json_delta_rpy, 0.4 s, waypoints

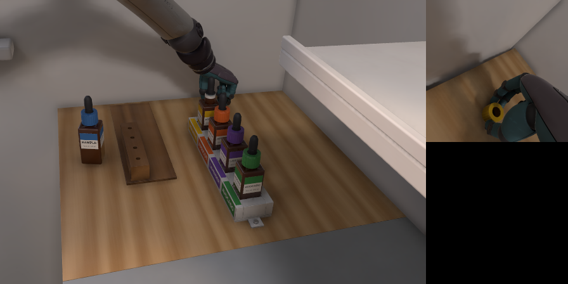R 747 -171 23, 0 0 -100, 97 -26 0, 26, tips 15 27 124, 23 68 125, 6 69 125, -10 40 59, -21 40 54. Base. Camera -84 -709 534, 71 46 -53, 57 -82 7

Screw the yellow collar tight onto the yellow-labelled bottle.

{"arm": {"position": {"x": -6.8, "y": -3.5, "z": 45.3}, "rotation": {"roll": 0.0, "pitch": 0.1, "yaw": 0.0}, "grip": 0.12, "thumb": {"thumb_x": 0.6, "thumb_y": 6.3, "thumb_z": -1.3}, "index": {"index_x": 0.3, "index_y": -2.3, "index_z": -0.1}, "middle": {"middle_x": -0.2, "middle_y": -3.2, "middle_z": -0.8}, "ring": {"ring_x": 0.0, "ring_y": 1.0, "ring_z": -1.6}, "little": {"little_x": 0.3, "little_y": 0.5, "little_z": -1.0}}, "base": {"forward": 0.3, "left": -0.2, "turn_left": 0.0}}
